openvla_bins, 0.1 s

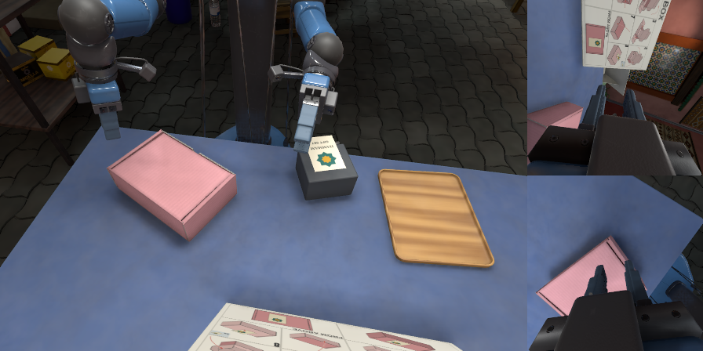R -326 -101 671, -17 68 71, -47 -69 55, 30. L 73 -64 594, -26 90 -35, -6 -38 -92, 30. Base. Camera 638, 2 -63 -77

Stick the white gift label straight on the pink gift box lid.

128 128 128 128 128 128 82 128 128 128 128 128 128 81 123 108 137
